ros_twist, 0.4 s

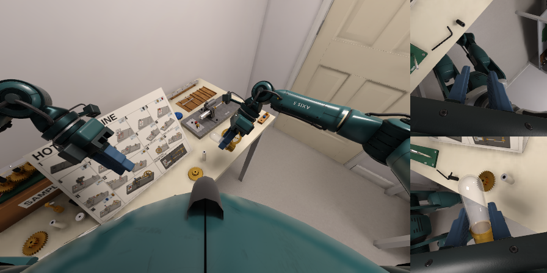R 442 -61 157, -32 56 -77, 88 -12 -46, 30. L 288 194 262, -19 -57 -80, -7 -80 59, 28. Base. Head 0 50. Camera 106 0 594, 64 0 -77, 0 -100 0

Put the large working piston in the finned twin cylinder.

right_twist: {linear: {x: 0.000, y: 0.000, z: 0.000}, angular: {x: 0.00, y: 0.00, z: 0.00}}
right_gripper: {position: 0.000}
left_twist: {linear: {x: -0.080, y: 0.131, z: -0.027}, angular: {x: 0.47, y: 0.76, z: 1.13}}
left_gripper: {position: 0.028}
cmd_vel: {linear: {x: 0.000, y: 0.000}, angular: {z: 0.000}}
head: {pan: 0.00, tilt: 0.00}
